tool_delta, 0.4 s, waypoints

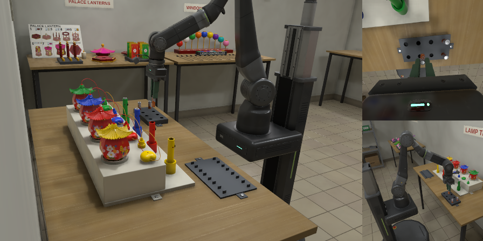R -97 355 1278, -4 100 -2, -46 0 89, 13. Base. Camera 460, 2 34 94, 100 -5 0

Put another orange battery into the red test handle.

R552348463500525500488 B500500500
